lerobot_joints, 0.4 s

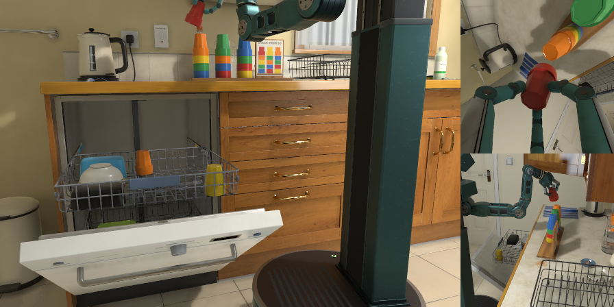R joints 67 80 95 16 -106 -145, 397 -471 1204, 64 -17 -75, -17 92 -35, 45, tips 0 -31 152, 25 15 152, -27 16 152. Torso joints 485. Base. Camera 440 983 890, -10 -98 -19, -99 11 -1
{"j1.pos": 66.7, "j2.pos": 79.9, "j3.pos": 95.1, "j4.pos": 15.9, "j5.pos": -105.9, "j6.pos": -144.6, "grip.pos": 30, "thumb_x.pos": 0.0, "thumb_y.pos": -31.3, "thumb_z.pos": 152.0, "index_x.pos": 25.1, "index_y.pos": 14.5, "index_z.pos": 151.5, "middle_x.pos": -27.3, "middle_y.pos": 15.8, "middle_z.pos": 151.9, "t1.pos": 485.3, "forward.pos": 0.0, "left.pos": 0.0, "turn_left.pos": 0.0}

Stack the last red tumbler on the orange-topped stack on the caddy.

{"j1.pos": 70.7, "j2.pos": 81.5, "j3.pos": 84.9, "j4.pos": 19.0, "j5.pos": -100.1, "j6.pos": -148.2, "grip.pos": 20, "thumb_x.pos": -0.5, "thumb_y.pos": -21.4, "thumb_z.pos": 148.5, "index_x.pos": 19.2, "index_y.pos": 11.5, "index_z.pos": 149.5, "middle_x.pos": -15.4, "middle_y.pos": 4.3, "middle_z.pos": 146.0, "t1.pos": 485.4, "forward.pos": 0.0, "left.pos": 0.0, "turn_left.pos": 0.0}
